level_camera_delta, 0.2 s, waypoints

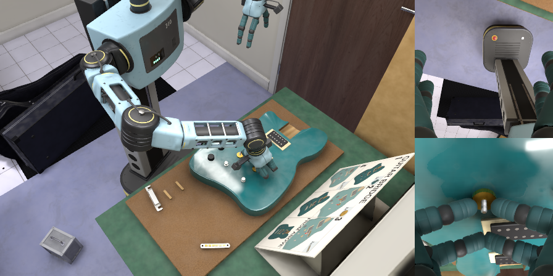R 152 951 605, 21 97 14, -55 0 83, 11, tips 19 -13 109, 19 14 109, -19 6 107, -19 -5 107. L 140 716 1005, 0 100 0, -53 0 -85, 112, tips 19 66 131, 19 -66 131, -19 -66 131, -19 66 131. Base. Camera 1016, -2 80 61, 100 3 0

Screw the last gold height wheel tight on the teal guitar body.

R503501487500577500489t500508495i500489492m500493494r500507494 L500500500 B500500500
